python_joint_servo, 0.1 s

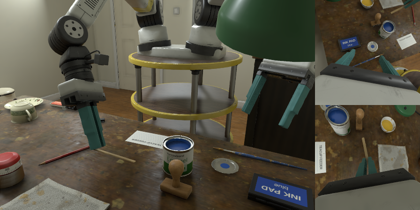R joints -20 71 -15 59 43 41 60, 796 132 799, 21 44 -87, 92 21 32, 8. L joints 38 38 -7 103 51 35 64, 575 454 851, 43 -25 -87, -50 -87 0, 88. Camera 1128 484 1057, -81 -47 -34, -50 87 -1
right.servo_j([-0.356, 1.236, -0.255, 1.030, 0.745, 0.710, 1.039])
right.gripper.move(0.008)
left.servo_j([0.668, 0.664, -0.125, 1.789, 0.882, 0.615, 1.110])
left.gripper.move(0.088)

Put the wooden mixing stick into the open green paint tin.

right.servo_j([-0.370, 1.158, -0.199, 1.136, 0.706, 0.574, 0.801])
right.gripper.move(0.000)
